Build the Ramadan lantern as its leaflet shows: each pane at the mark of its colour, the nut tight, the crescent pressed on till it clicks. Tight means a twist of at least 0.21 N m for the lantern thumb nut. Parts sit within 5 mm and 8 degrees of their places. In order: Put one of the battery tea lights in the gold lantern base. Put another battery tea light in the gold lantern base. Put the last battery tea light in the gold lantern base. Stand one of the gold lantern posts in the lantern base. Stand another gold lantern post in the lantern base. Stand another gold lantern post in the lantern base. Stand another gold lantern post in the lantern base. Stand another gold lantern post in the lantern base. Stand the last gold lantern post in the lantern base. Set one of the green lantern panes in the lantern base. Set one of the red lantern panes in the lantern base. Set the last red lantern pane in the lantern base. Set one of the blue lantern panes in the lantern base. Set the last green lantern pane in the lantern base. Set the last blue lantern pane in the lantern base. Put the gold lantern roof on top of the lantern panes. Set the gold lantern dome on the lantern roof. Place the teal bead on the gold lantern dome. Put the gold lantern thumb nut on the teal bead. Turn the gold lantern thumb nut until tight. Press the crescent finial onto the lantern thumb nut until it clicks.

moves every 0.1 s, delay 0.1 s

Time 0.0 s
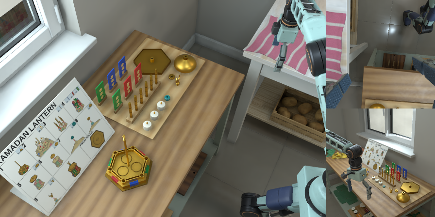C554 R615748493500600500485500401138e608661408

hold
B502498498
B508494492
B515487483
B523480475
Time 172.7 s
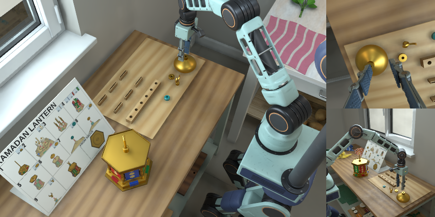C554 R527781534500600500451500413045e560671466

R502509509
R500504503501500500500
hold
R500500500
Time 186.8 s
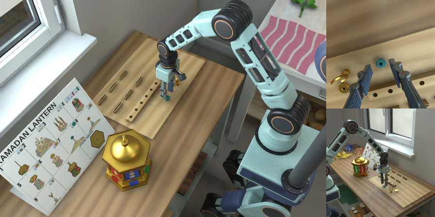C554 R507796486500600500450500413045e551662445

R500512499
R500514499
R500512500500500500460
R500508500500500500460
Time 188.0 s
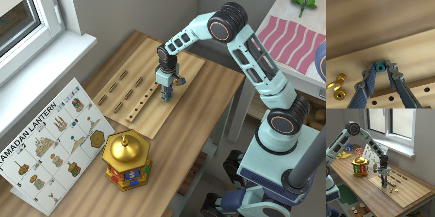C554 R507802485500600500450500413026e549665446

R494476486
R488472476
R483468467
R481465462
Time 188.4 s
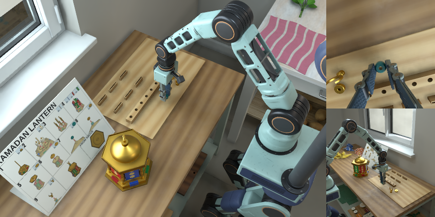C554 R503791478500600500450500413026e552658438

R481464460
R481466461
R480466461
R480465461
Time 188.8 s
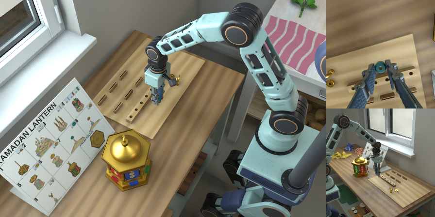C554 R495776461500600501450500414026e556652426

R480465461
R480465461
R481466461
R480466460
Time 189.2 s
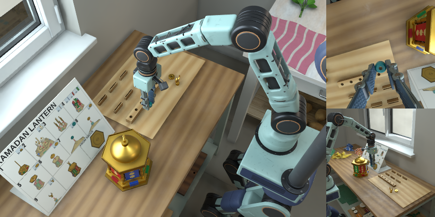C554 R487762446500600501450501414026e558649420

R480465459
R481466460
R480465460
R480466461
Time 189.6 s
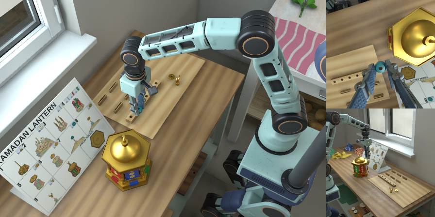C554 R479747428500600500450501414026e560647414

R480469460
R480474460
R483490466
R487505474
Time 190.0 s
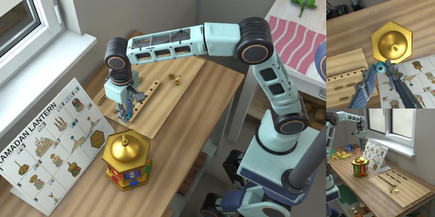C554 R469733409500600501450501414026e555650407

R493515487e493505492
R498515496
R500510500
hold
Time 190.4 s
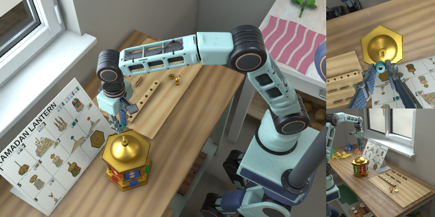C554 R467738404500600500450500414026e553652405

hold
hold
R503500494
R505501489
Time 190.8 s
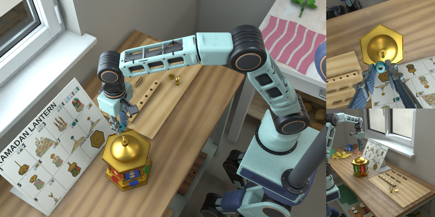C554 R467738404500600500450500414026e553651405

R505502489
R504505492
R502506495
R501505498
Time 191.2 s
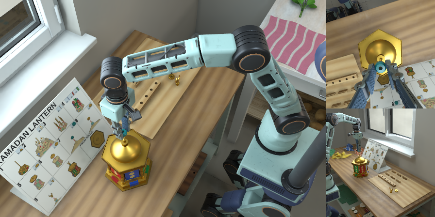C554 R469740400500600500450500414026e554651404

R500505500
R500505501
hold
hold
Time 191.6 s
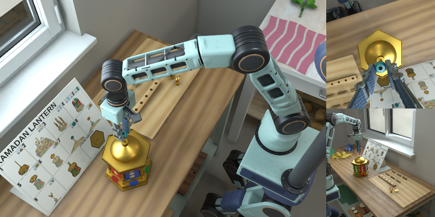C554 R469742400500600500450500414026e554651404

hold
R500506500
R500512500
R500514500
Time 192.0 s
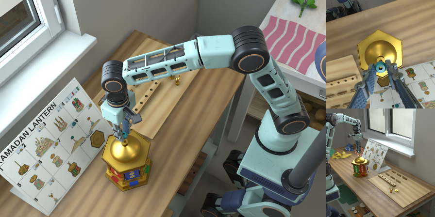C554 R469744400500600500450500414026e553651404

R500512500
R500510500
R500507500
R500504500
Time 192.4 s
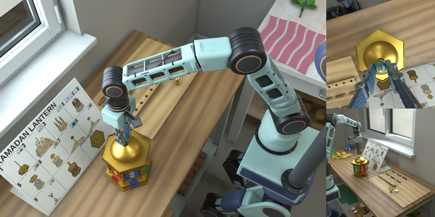C554 R469749400500600500450500414026e552652404

hold
hold
hold
R500502500
R500504500
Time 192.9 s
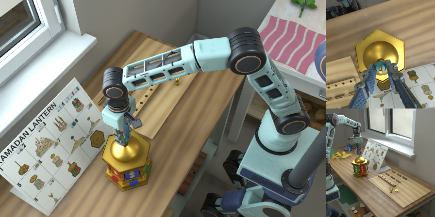C554 R469749400500600500450500414026e552652404

R500505500
R500505500
R500504500
hold
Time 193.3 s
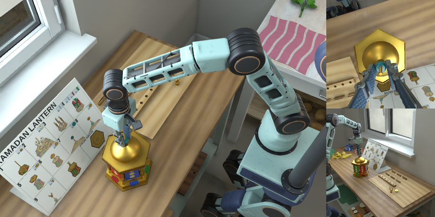C554 R469751400500600500450500414026e552653404

hold
R500502500500500500515
hold
hold
hold
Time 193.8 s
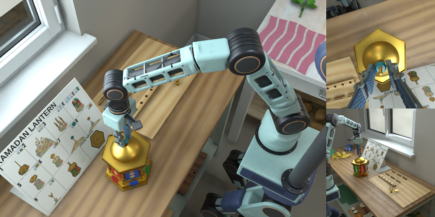C554 R469752400500600500450500414039e551653404

R500499500
hold
R500494500
R501486501
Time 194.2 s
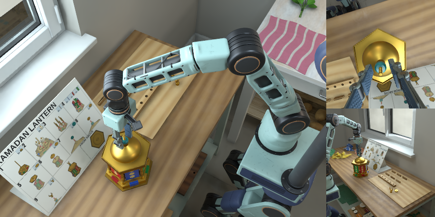C554 R469751400500600500450500414041e552652404

R503476503
R506467505
R510471514
R513484527
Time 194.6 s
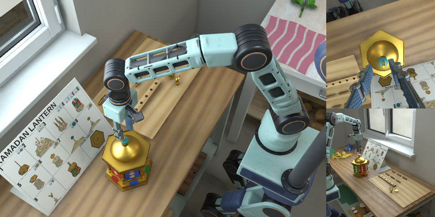C554 R472739403500600500450500414041e557649405

R516500539500500500505
R517512544
R517518546
R516521547500500499500
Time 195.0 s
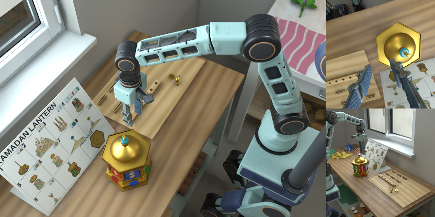C554 R479742421499600500450500413046e562646411

R516522547
R516523546
R516523545
R516523546
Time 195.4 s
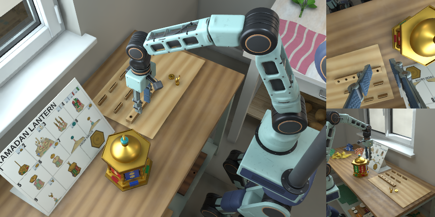C554 R485751438500600500450500413046e562646416

R516522546
R516522545
R516523546
R516523546
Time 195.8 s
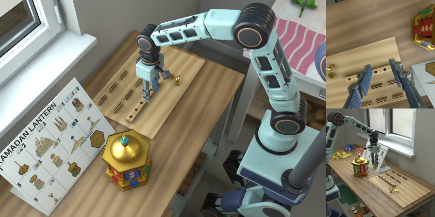C554 R492762461500600500450500413046e559649425

R516522545
R516522546
R517523547
R516522546
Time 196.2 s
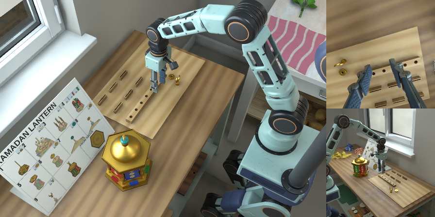C554 R498771478500600499450500413046e557653433

R516522545
R516523545
R515524545
R515525545
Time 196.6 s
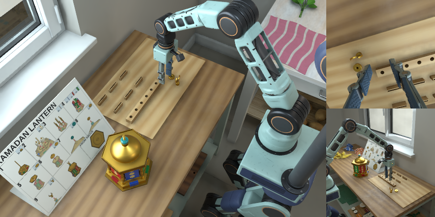C554 R506782501501600499450500413046e554662448

R514526541e495521525
R512526534
R508524524
R503519512
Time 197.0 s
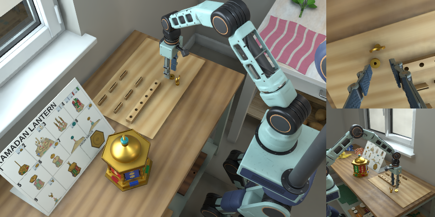C554 R511792514501600499450500413046e552669457

R501511504
hold
R500501500
hold
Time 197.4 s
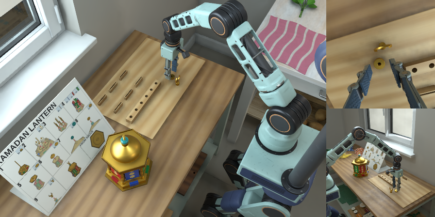C554 R511796516500600500450500413046e551673460

hold
R501505501
R502510501
R502512501
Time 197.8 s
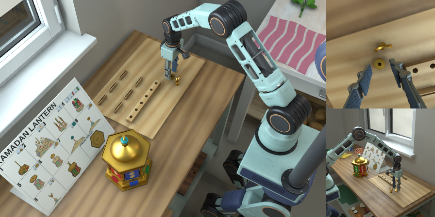C554 R512798517500600500450500413046e551674461

R501511501500500500460
R500508501500500501460
R500504500500500501460
R501501500500500500465
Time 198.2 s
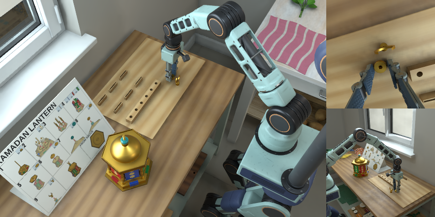C554 R512802517500600500450500413029e550676462

hold
R500500500
hold
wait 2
R500489500
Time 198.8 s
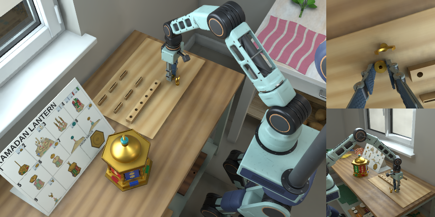C554 R512802517500600500450500413029e550676462

R500477500
R499462498
R497455494
R492455481
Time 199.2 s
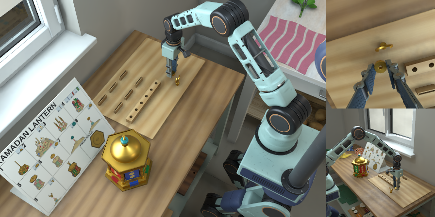C554 R512792517500600500450500413029e553671459

R487461468
R483468459
R482475455
R481479454
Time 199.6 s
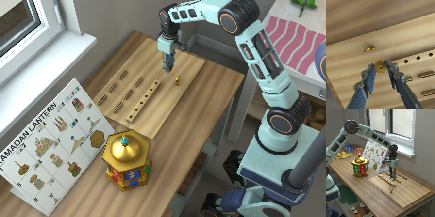C554 R506774502500600500450500413029e556658444

R481480454
R481480452
R481480451
R481481453
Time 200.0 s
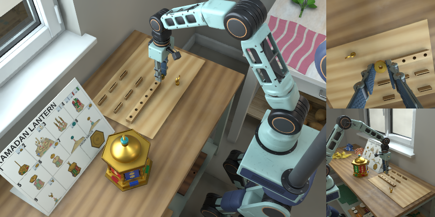C554 R498765481500600500450500413029e558652433

R480481453
R480480451
R480480452
R481481453
